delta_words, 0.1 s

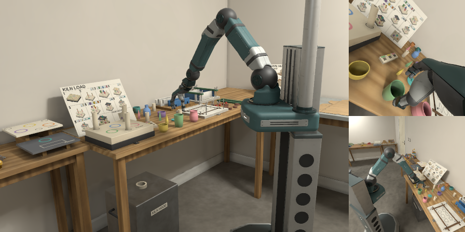R 10 411 1742, 0 100 0, -66 0 75, 70, tips 15 4 124, 21 89 125, 4 90 125. Base. Camera 1326, -1 25 97, 100 3 0

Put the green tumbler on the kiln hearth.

R down 11 open 1t500500500i500500500m500499500 B500500500
